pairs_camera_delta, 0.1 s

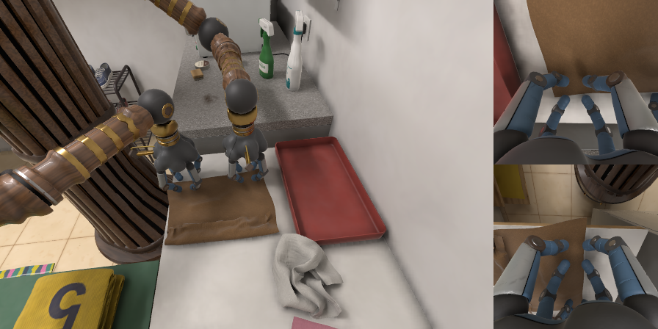R -199 54 747, 5 68 73, 61 -60 51, 44, tips 0 -32 179, 32 0 179, 0 32 179, -31 0 179. L 0 25 759, 5 67 74, -61 60 -51, 43, tips 0 32 179, 31 0 179, 0 -31 179, -31 0 179. Base. Camera 1419, -5 -68 -74

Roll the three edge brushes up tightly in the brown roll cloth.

R: position x=+0 y=+3 z=+2 thumb thumb_x=+0 thumb_y=+0 thumb_z=+0 index index_x=+0 index_y=+0 index_z=+0 middle middle_x=+0 middle_y=+0 middle_z=+0 ring ring_x=-1 ring_y=+0 ring_z=+1 | L: position x=+0 y=+4 z=+3 rotation rx=-0.5 ry=+0.0 rz=-0.6 grip=-1 thumb thumb_x=+0 thumb_y=+0 thumb_z=+0 index index_x=+0 index_y=+0 index_z=+0 middle middle_x=+0 middle_y=+0 middle_z=+0 ring ring_x=+0 ring_y=+0 ring_z=+0 | base forward=+0 left=+0 turn_left=+0.0
